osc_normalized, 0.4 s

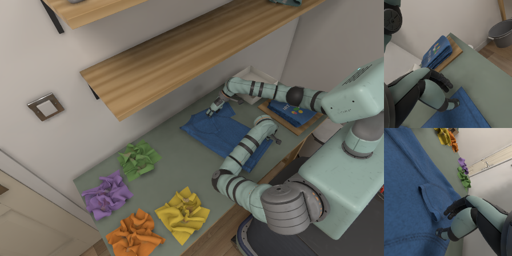R 647 -33 825, 26 -2 -97, 7 100 0, 32, tips 12 17 104, 18 61 105, 3 61 105. L 352 -140 818, 0 0 -100, -20 98 0, 26, tips 13 -20 105, 18 -58 106, 3 -58 105. Base. Camera 53 510 1720, 52 -34 -78, -62 -78 -7

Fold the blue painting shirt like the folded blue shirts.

[-0.010, 0.008, -0.004, -0.003, 0.007, 0.009, 0.20, 0.000, 0.000, 0.000, 0.000, 0.000, 0.000, 0.000, 0.000, 0.000, 0.000, 0.000, 0.000, 0.000, 0.000, 0.000, 0.36, 0.000, 0.000, 0.000, 0.000, 0.000, 0.000, 0.000, 0.000, 0.000, 0.000, 0.000, 0.000]
